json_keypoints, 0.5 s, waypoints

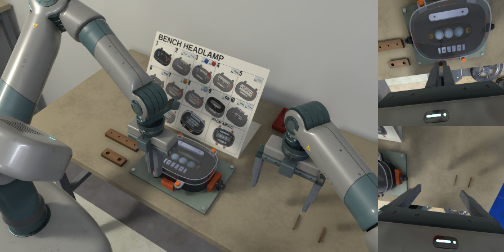R 528 -279 117, 0 0 -100, 11 -99 0, 128. L 403 46 75, 0 0 -100, 11 -99 0, 12. Camera -15 -396 840, 57 44 -70, 63 -78 2
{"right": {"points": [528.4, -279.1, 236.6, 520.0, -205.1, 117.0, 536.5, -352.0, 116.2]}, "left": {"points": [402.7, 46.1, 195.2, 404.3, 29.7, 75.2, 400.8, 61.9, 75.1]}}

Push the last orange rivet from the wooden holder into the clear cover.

{"right": {"points": [528.5, -279.1, 236.3, 519.4, -205.4, 116.7, 537.5, -351.8, 116.0]}, "left": {"points": [401.6, 46.0, 186.0, 403.2, 35.9, 66.0, 400.9, 56.2, 66.0]}}
